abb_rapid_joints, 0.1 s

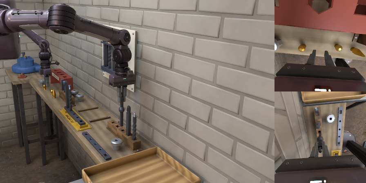R joints 98 46 -117 74 -71 11 19, 556 -343 1023, 0 1 -100, -99 -17 0, 12. L joints 87 93 -130 100 -48 -6 -75, 282 500 879, -1 0 -100, 18 -98 0, 29. Torso joints 868. Base. Camera 160 -1477 1458, 37 88 -31, 93 -38 3
T_ROB_R: MoveAbsJ [98.3,46.1,-116.7,74.3,-71.3,11.4,18.8], vmax, fine, tool0;
T_ROB_R: g_MoveTo 11.8;
T_ROB_L: MoveAbsJ [87.0,92.9,-129.6,99.7,-48.0,-6.4,-75.2], vmax, fine, tool0;
T_ROB_L: g_MoveTo 28.9;
Set_torso [868.5];
Set_base [0.0,0.0,0.0];

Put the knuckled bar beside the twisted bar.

T_ROB_R: MoveAbsJ [100.1,46.8,-116.0,83.0,-72.2,9.5,26.2], vmax, fine, tool0;
T_ROB_R: g_MoveTo 0.0;
Set_base [-0.1,0.0,0.0];
